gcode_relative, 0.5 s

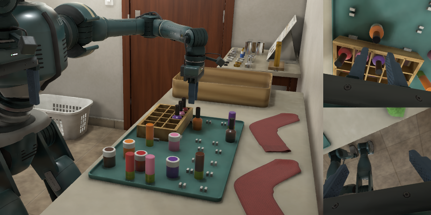R 310 -301 270, 0 0 -100, 0 -100 0, 110. L 423 361 118, -1 0 -100, 17 -98 0, 32. Base. Camera 886 -786 520, -43 84 -33, 89 46 2

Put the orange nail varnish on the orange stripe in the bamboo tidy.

T2 G91 G1 X11.7 Y6.0 Z-5.2
